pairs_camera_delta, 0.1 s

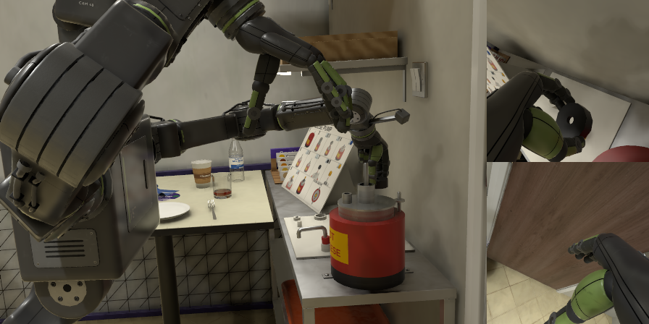R 66 -50 627, 6 98 19, 100 -5 -7, 96, tips 15 -12 123, 21 106 124, 4 106 125, -13 107 122, -28 104 102. L 339 42 1226, 7 98 19, -53 20 -82, 43, tips 15 -17 124, 24 -76 125, 6 -75 125, -10 -42 56, -22 -41 52. Base. Camera 501, -6 -98 -19

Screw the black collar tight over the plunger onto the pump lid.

R: position x=+0 y=+0 z=+0 | L: position x=-12 y=-45 z=-30 rotation rx=-0.2 ry=-3.4 rz=-0.6 grip=-15 thumb thumb_x=+3 thumb_y=-36 thumb_z=-11 index index_x=-2 index_y=+19 index_z=-5 middle middle_x=+0 middle_y=+18 middle_z=-6 ring ring_x=+0 ring_y=+0 ring_z=-1 little little_x=+0 little_y=+0 little_z=+0 | base forward=+0 left=+0 turn_left=+0.0
